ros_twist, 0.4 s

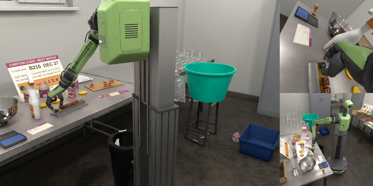R 281 -503 56, 0 -9 -100, 100 -7 1, 30, tips 15 25 124, 24 69 125, 7 69 125, -10 40 66. Base. Camera 450 919 614, -44 -83 -33, -88 47 -1

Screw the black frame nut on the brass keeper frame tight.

twist: {linear: {x: -0.004, y: 0.000, z: -0.016}, angular: {x: -0.20, y: -0.15, z: 0.69}}
gripper: {position: 0.030}
thumb: {thumb_x: 0.000, thumb_y: 0.000, thumb_z: 0.000}
index: {index_x: 0.000, index_y: 0.000, index_z: 0.000}
middle: {middle_x: 0.000, middle_y: 0.000, middle_z: 0.000}
ring: {ring_x: 0.000, ring_y: 0.000, ring_z: 0.000}
cmd_vel: {linear: {x: 0.000, y: 0.000}, angular: {z: 0.000}}
